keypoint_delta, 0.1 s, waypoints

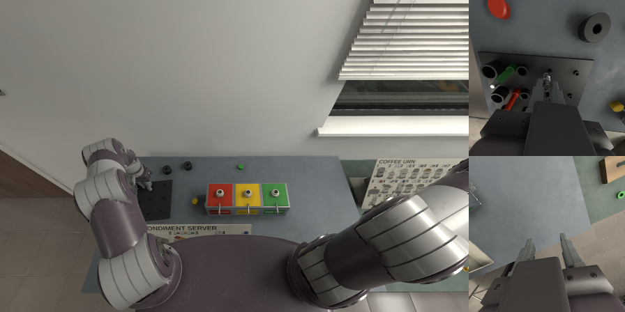R 438 750 163, 1 100 1, 96 0 -28, 52. L -426 888 451, 1 100 -1, 100 -1 0, 16. Base. Head 0 55. Camera 1734, 0 82 57, 100 0 0

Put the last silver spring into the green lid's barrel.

R500500500501501500501501500 L501487500493500500502499500 B500500500 E501500
